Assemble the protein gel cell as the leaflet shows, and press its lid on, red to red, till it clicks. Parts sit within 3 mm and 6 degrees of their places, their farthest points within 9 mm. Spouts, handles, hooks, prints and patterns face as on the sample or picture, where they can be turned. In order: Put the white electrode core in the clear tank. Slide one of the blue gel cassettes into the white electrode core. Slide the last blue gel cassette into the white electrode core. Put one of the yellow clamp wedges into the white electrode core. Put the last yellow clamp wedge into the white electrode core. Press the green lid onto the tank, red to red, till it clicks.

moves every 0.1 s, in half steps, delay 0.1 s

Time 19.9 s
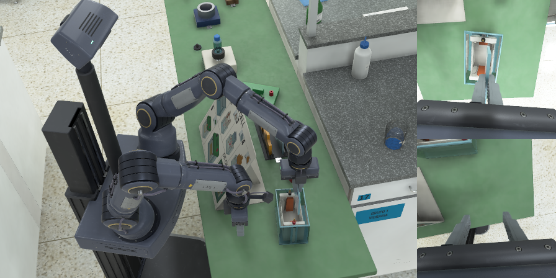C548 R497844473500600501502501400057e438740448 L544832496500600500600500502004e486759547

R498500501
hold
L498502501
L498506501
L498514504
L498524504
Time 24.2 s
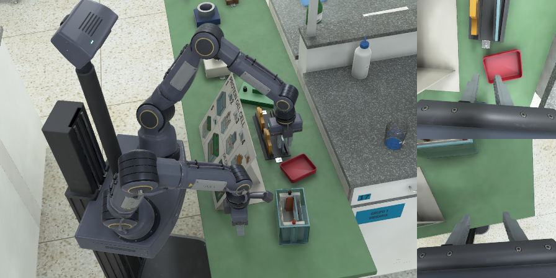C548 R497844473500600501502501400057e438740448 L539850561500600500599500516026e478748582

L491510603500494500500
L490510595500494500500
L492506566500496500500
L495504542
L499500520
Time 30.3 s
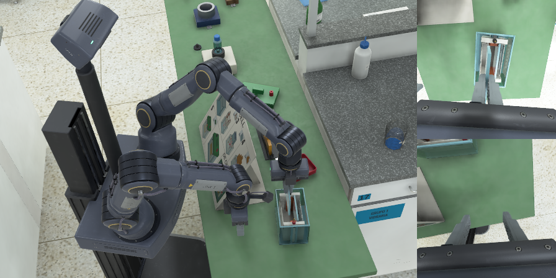C548 R497844473500600501502501400057e438740448 L536833496500600500600500502004e482755549

L499498503
hold
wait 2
L497504502
L498512504
L499520503
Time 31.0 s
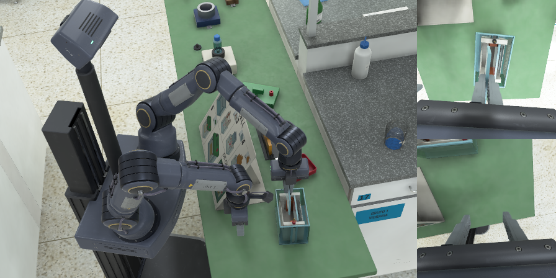C548 R497844473500600501502501400057e438740448 L536833496500600500600500502004e482755550

L498528501
L498534501
L498536501
L498536501
L497538502
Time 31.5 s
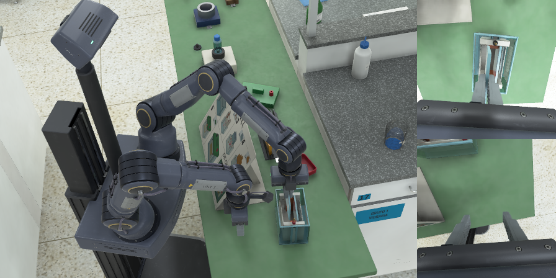C548 R497844473500600501502501400057e438740448 L537841496500600500600500502004e484757549

L497542502
L498550501
L498554501
L498554501
L498546501
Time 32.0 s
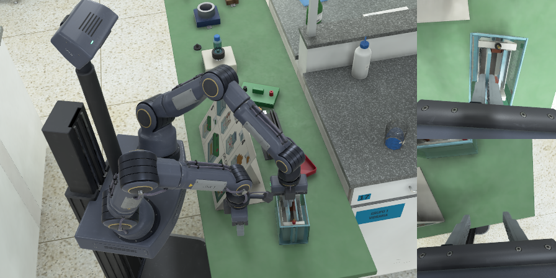C548 R497844473500600501502501400057e438740448 L536854496500600500600500502004e487761547

L498534501500500500510
L498520501
L498508501
L498504501
hold
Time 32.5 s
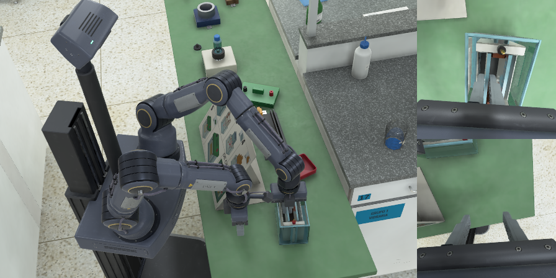C548 R497844473500600501502501400057e438740448 L536862496500600500600500502014e489764545

hold
hold
hold
hold
L498488501
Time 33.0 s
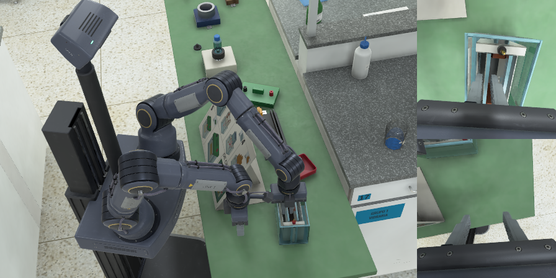C548 R497844473500600501502501400057e438740448 L536863496500600500600500502014e489764545

L498476501
L498460501
L498446504500502500536
L497440517500506500500
L497448534500510500500
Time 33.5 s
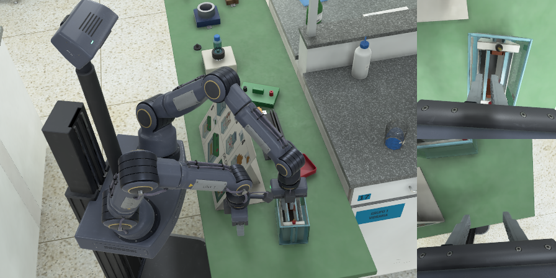C548 R497844473500600501502501400057e438740448 L537855496500600500600500501014e487761547

L498462560500518500500
L498478582500528500500
L498490599500534500500
L498496609500536500500
L497498612500536500500
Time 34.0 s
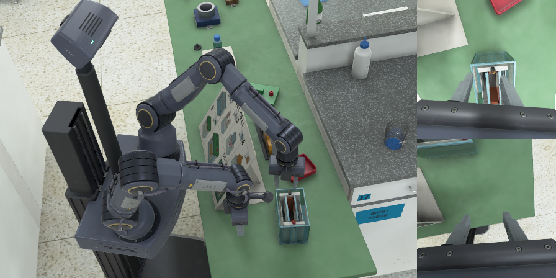C548 R497844473500600501502501400057e438740448 L536847513500600500598500481050e484753561

L496498610500538500500
L497498607500538500500
L496500613500538500500
L493500609500536500500
L489502607503536501500
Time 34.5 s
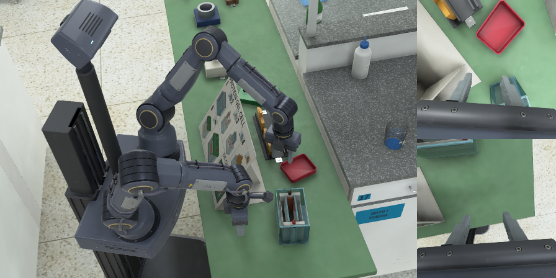C548 R497844473500600501502501400057e438740448 L536847543500600499586500449050e479748582

L485504608503538501500
L480506604500538500500
L475510605500538500500
L471512605500538500500
L470512604500538500500
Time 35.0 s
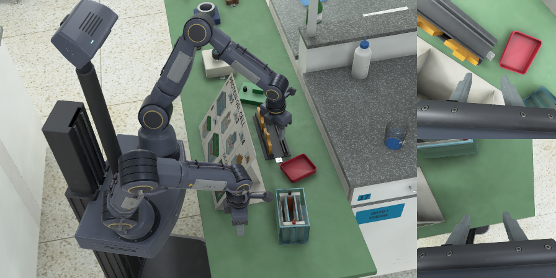C548 R497844473500600501502501400057e438740448 L532848572500600500563500423050e471746597

L470510604500536500500
L471510603500536500500
L470510604502538499500
L473510594502536499500
L475508583500530500500
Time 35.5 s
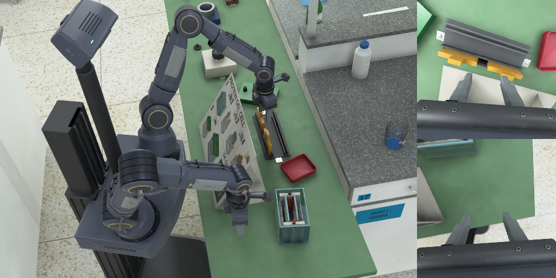C548 R497844473500600501502501400057e438740448 L524852600500600500533500406050e462745607

L482506559501522502500
L489504540503514501500e490508521
L494500516500508500500e493508517
L495498506500502500500e497504509
hold
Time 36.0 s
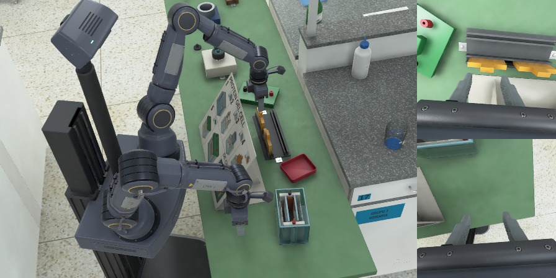C548 R497844473500600500502501400057e438740448 L520854615500600500515500401050e458747613

hold
hold
hold
L498498497
L497498495
hold
